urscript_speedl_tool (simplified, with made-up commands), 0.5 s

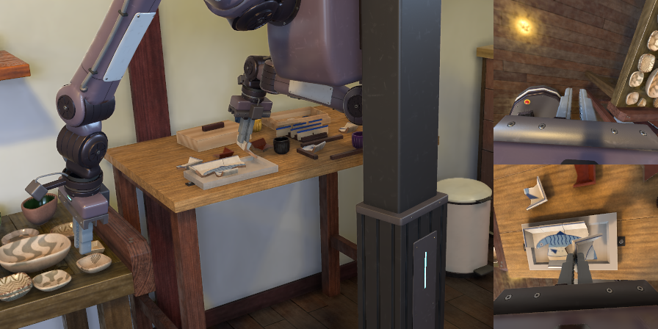R -43 550 1877, -26 96 9, 86 19 47, 5. L -333 521 1157, -18 97 19, -56 -26 78, 11. Base. Camera 653, -2 32 95, 100 6 0

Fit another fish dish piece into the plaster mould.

right: speedl(in_tool([-0.024, -0.057, 0.007, -0.06, 0.09, -0.73]), a=5)
right: rq_move(255)
left: speedl(in_tool([0.000, 0.000, 0.000, 0.00, 0.00, 0.00]), a=5)
left: rq_move(229)
set_base([0.000, 0.000, 0.000])
